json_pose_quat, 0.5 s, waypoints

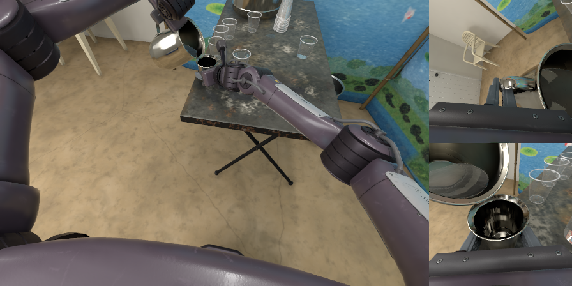R 752 168 42, 68 58 -45, 65 -76 0, 62. L 766 313 220, 70 54 -46, -7 -59 -80, 5. Camera 130 16 488, 56 11 -82, 19 -98 0
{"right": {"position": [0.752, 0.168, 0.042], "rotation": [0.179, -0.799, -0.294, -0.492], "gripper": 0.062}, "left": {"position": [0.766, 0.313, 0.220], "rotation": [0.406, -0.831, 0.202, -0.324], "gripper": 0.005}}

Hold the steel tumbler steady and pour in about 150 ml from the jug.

{"right": {"position": [0.751, 0.168, 0.042], "rotation": [0.181, -0.803, -0.292, -0.488], "gripper": 0.055}, "left": {"position": [0.764, 0.302, 0.226], "rotation": [0.436, -0.814, 0.211, -0.320], "gripper": 0.000}}
